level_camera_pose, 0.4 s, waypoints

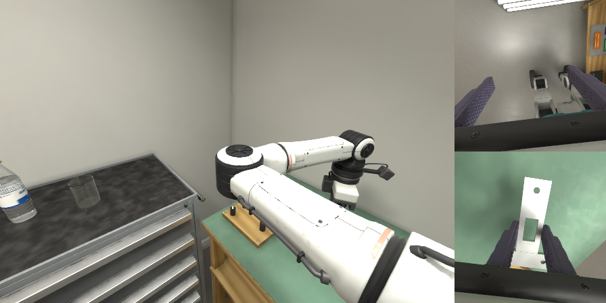R 301 435 412, 0 100 -1, -38 -1 -93, 39. L -343 242 64, 0 100 0, 77 0 64, 128. Base. Head -40 25. Camera 561, 0 42 91, 100 0 0
R575609353500600499462499407039 L414560266500600500577500564128 B500500500 E500500

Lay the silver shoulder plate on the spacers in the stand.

R544606373500600500437500422000
